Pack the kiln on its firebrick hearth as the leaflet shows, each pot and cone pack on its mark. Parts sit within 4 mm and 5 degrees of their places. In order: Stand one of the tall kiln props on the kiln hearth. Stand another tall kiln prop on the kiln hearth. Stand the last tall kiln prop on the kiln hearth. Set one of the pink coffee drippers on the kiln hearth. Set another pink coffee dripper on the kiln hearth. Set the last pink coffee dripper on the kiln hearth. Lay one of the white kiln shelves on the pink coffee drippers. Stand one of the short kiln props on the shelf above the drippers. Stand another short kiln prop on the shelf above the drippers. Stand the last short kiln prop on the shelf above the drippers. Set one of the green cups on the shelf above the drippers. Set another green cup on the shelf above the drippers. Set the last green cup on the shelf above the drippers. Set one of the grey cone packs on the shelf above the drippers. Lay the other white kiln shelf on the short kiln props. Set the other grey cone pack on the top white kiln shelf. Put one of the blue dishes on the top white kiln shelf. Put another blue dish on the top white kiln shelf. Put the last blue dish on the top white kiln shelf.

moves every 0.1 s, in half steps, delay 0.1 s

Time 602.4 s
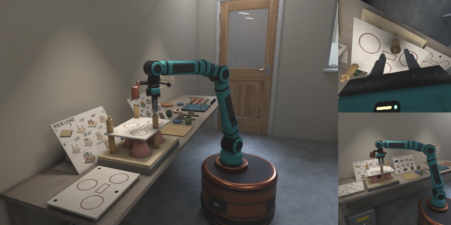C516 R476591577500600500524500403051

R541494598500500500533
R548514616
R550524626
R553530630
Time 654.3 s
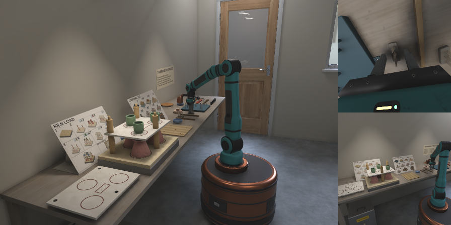C516 R548662805500600500453500412048

hold
hold
R501498498
R501498498500500500460
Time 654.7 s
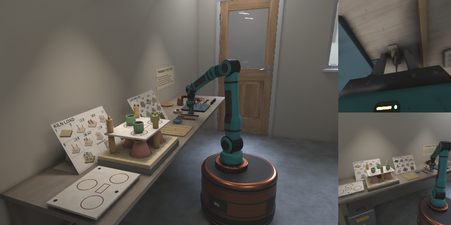C516 R548665805500600500453500412048

R501498498500500500460
R501496498500500500460
R501496498500500500476
hold
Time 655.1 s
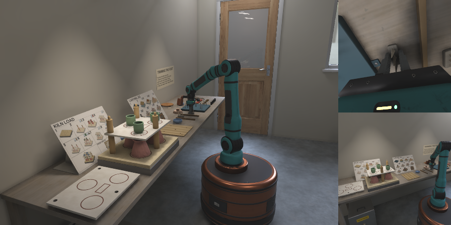C516 R548665805500600500453500412023

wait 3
R503484499
R502468496
R496446485
R489434466
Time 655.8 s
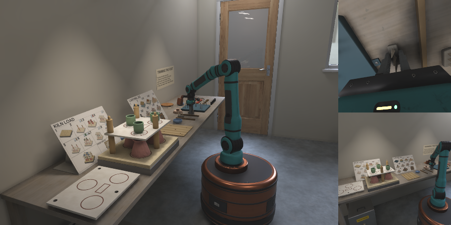C516 R548663805500600500453500412023

R475430438500498500500
R466432414500494500500
R456438394500490500500
R452444384499488502500
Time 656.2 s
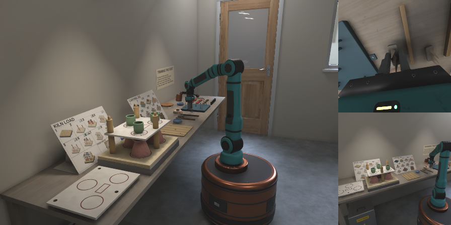C516 R544652797501600500454500411023

R450450378499486502500
R449452376499482502500
R450454374499478502500
R450454374497476501500
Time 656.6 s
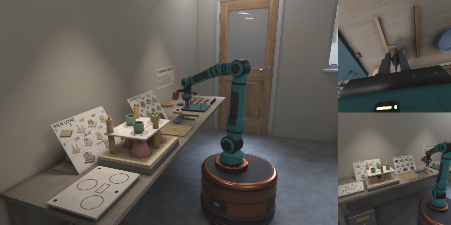C516 R536643777500600501461501408023

R450456374497472501500
R449456376497470501500
R447460375499468502500
R447460375499466502500
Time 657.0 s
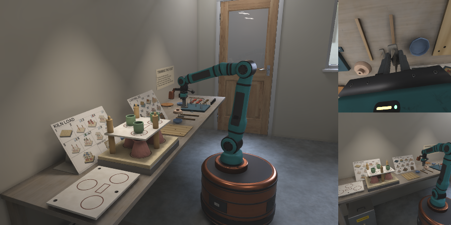C516 R527636756500600500476500403023

R448460373498466499500
R448460373498466499500
R448462373497466501500
R448462373497464501500
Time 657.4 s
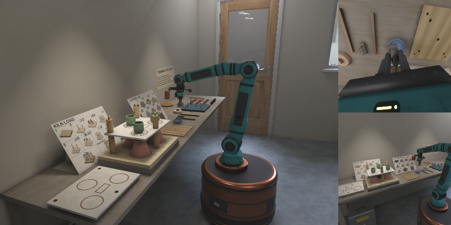C516 R518630735501600501495501400023

R448462373497464501500
R446462372497464501500
R445462374497466501500
R445462374497466501500
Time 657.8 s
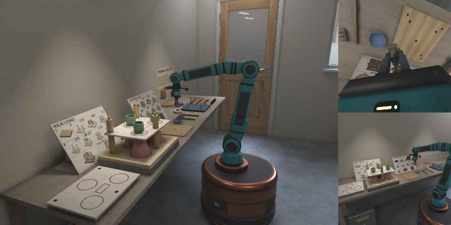C516 R509624714500600501516501401023

R448462373498466499500
R448462373500466500500
R446462372500466500500
R448462373497466501500
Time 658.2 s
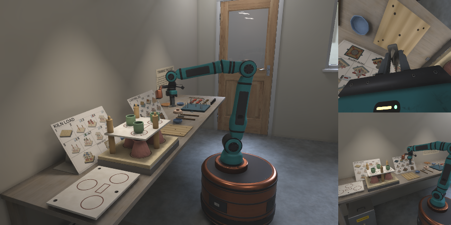C516 R500617693500600501535501406023

R445464374497464501500
R447464375497464501500
R446464372498464499500
R446464372498466499500
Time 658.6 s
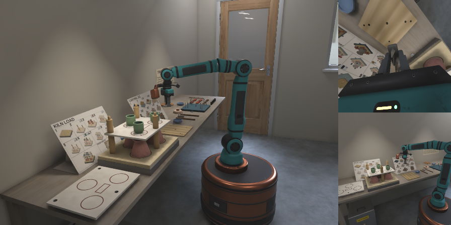C516 R491611672500600501553501415023

R446466372498466499500
R448466373498466499500
R448466373497466501500
R446466372499466502500
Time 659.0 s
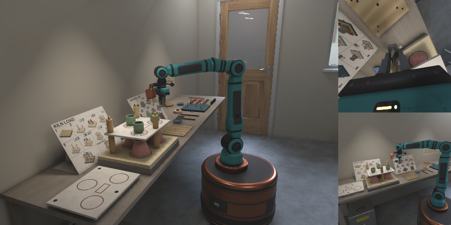C516 R483606651500600501569500427023

R445466374499466502500
R445466374500468500500
R448470373498472499500
R448474373498474499500
